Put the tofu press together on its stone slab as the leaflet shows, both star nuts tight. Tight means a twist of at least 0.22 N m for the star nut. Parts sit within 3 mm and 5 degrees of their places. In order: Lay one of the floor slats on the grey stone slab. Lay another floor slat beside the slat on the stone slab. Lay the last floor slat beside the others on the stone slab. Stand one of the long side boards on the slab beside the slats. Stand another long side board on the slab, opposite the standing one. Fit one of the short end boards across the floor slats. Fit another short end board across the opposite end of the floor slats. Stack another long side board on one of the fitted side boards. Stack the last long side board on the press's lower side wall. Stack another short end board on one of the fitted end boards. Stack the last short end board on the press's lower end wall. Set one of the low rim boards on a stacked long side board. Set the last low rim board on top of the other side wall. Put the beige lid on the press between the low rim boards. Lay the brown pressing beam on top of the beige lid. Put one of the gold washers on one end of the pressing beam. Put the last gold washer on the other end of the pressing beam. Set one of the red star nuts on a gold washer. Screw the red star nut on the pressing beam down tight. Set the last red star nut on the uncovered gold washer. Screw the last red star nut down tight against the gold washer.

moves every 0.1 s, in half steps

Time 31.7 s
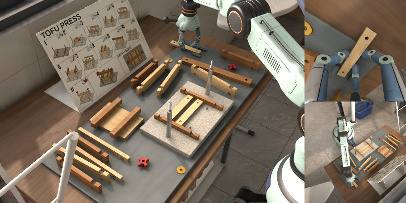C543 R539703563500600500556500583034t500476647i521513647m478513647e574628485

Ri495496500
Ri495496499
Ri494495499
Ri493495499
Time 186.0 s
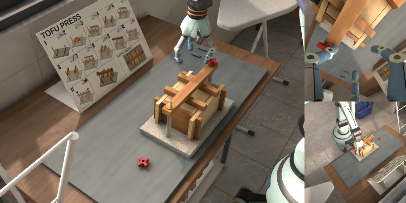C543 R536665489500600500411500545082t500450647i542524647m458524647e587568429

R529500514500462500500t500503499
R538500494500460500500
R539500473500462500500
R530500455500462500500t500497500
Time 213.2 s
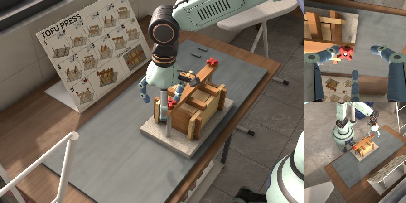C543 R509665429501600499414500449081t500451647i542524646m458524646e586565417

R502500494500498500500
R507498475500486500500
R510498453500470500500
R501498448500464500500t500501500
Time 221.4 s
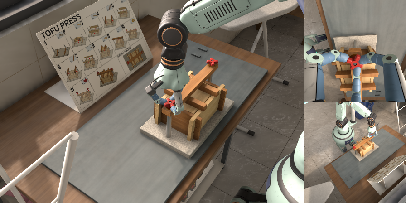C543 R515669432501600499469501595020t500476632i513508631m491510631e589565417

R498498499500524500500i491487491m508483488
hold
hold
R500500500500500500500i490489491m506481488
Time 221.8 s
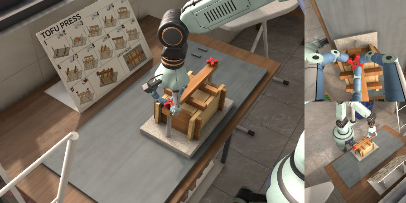C543 R516669432501600499479501598020t500475632i514506631m492511631e589565417

hold
hold
Rt500519487i489490492m505480488
R500500500500500500500
hold
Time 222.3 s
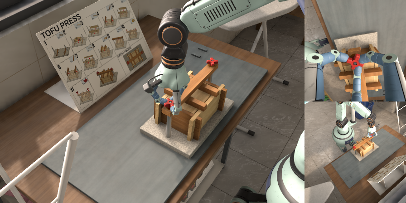C543 R516669432501600498477502597020t500475632i515506631m493510631e589565417

Rm504480488
hold
Rt500519489i490491493m505482489
R499500497502504501500t500510495i495495497m503491495
R497498497502506501500t500499500i499500500m500500501
R497498497502506501500t500497500i502501500m498501500
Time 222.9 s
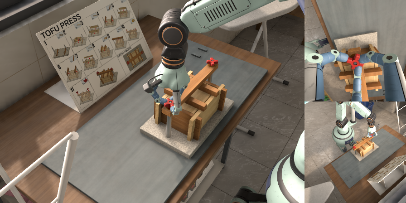C543 R516669432501600499478502598022t500474632i515507631m492512631e589565417

Rt500496500i503502500m496501500
Rt500491501i512507500m484506500
Rt500491504i514509500m480507500
R500500500t500497500i510507501m480507500
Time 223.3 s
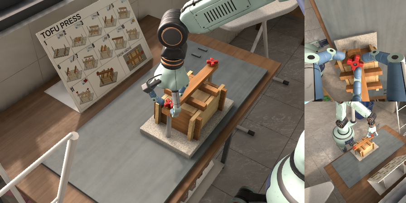C543 R515669432501600499480501598043t500466634i524513632m480517632e589565417

Rt500502499i504503501m487501500
R500488500m497498501
R500472500t500502499m502496501
R496456492i499500500m504497501
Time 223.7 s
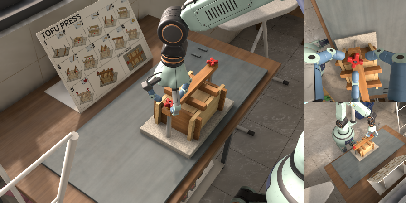C543 R515666432501600499480501598051t500468633i528516632m470518632e590564416

R493446478
R485438457
R480434436
R475434426
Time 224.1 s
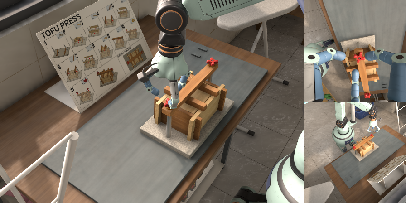C543 R512653423501600500480500598048t500468633i528516632m472516633e593563415

R476440428
R480452440
R487466457
R493482478
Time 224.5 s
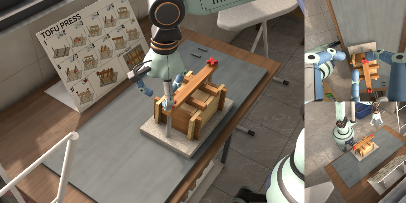C543 R508642411501600500480500598048t500468633i528516632m472516633e592563414

R496494492
hold
hold
hold
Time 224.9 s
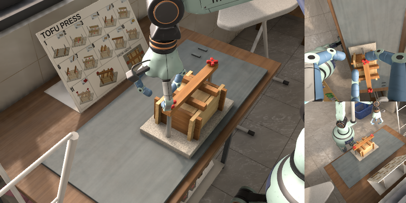C543 R508641410501600500480501598048t500468633i528516632m472516633e592563414

hold
hold
hold
hold
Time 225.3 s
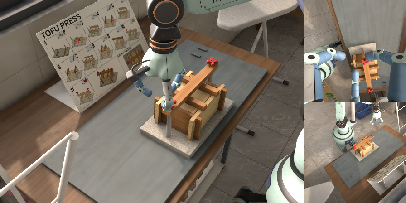C543 R508642410501600499480501598048t500468633i528516632m472516633e592563414

done
